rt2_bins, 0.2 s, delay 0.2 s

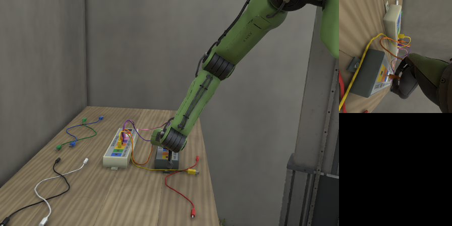R -117 -571 75, -89 3 -45, -6 -100 6, 2, tips 17 35 106, 19 57 108, 6 46 62, -10 44 55. Base. Camera 984 -37 543, -87 -42 -27, -45 89 4

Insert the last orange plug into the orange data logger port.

0 128 128 128 128 128 128 255 128 128 128 128 128 128 128 128 128 128 128 128 128 128 128
